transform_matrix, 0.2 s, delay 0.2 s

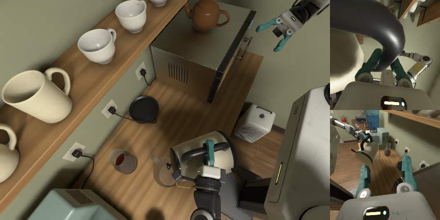R 312 -290 470, 41 89 -19, 89 -34 32, 72. L 333 96 360, 37 -93 -4, -10 -9 99, 15. Camera 354 248 837, 29 -36 -89, -86 -51 -7
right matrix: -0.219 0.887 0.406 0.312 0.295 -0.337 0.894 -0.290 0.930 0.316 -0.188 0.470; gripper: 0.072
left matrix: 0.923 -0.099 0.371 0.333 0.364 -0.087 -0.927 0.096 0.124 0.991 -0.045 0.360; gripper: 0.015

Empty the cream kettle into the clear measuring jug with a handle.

right matrix: -0.220 0.887 0.407 0.312 0.295 -0.337 0.894 -0.290 0.930 0.317 -0.188 0.470
left matrix: 0.919 -0.042 0.391 0.342 0.390 -0.034 -0.920 0.103 0.052 0.999 -0.015 0.368; gripper: 0.000
